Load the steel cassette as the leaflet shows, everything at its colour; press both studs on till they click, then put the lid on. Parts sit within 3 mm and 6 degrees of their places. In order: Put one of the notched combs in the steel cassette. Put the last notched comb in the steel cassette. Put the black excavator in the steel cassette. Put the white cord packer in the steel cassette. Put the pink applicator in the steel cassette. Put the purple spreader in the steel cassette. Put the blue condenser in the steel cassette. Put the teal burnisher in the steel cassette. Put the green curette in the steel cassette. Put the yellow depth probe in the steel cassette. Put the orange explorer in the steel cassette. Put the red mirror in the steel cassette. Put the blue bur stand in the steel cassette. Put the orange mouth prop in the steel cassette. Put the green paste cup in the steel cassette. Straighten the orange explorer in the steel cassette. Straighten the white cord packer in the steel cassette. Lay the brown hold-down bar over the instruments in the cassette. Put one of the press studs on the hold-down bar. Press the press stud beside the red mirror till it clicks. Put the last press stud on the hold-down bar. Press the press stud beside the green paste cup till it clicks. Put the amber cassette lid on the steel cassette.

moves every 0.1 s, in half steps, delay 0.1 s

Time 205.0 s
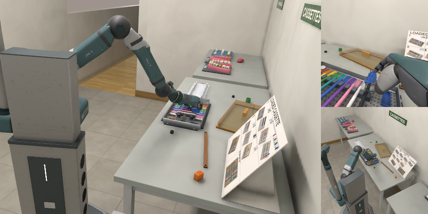C524 R557646573538578550592475469021t515522624i515572625m507544563e459544542

B471500507
B476500506
B480500506
B484500505
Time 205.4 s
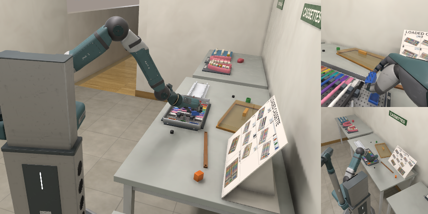C524 R555646565537578551592475471021t515522624i515572625m507544563e458544531

B489500504
B494500503
hold
hold
